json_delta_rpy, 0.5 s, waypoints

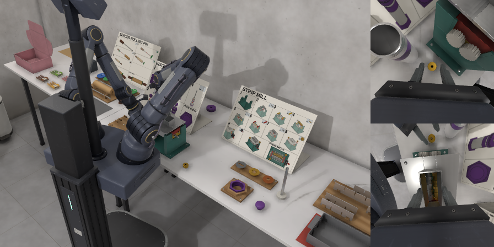R 346 -115 167, 0 0 -100, 98 -21 0, 49. L 383 32 50, 22 -42 -88, -89 -46 -1, 41. Base. Camera -879 -945 1148, 71 41 -57, 50 -87 0

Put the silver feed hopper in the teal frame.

{"right": {"position": {"x": 0.5, "y": -0.1, "z": -11.7}, "rotation": {"roll": 0.2, "pitch": 0.0, "yaw": -0.1}, "grip": 0.36}, "left": {"position": {"x": 0.1, "y": -0.1, "z": 0.0}, "rotation": {"roll": 0.0, "pitch": 0.1, "yaw": -0.1}}, "base": {"forward": 0.1, "left": 0.0, "turn_left": 0.0}}
